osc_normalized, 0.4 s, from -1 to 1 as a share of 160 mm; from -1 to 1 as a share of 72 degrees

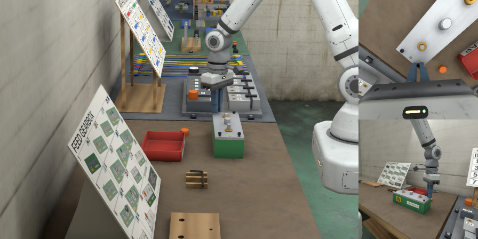R 469 -172 83, 0 0 -100, 59 81 0, 8. Base. Camera 408 1660 672, 9 -94 -33, -99 -10 1

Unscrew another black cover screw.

[0.000, 0.000, 0.000, -0.001, -0.003, -0.610, 0.58, 0.000, 0.000, 0.000]
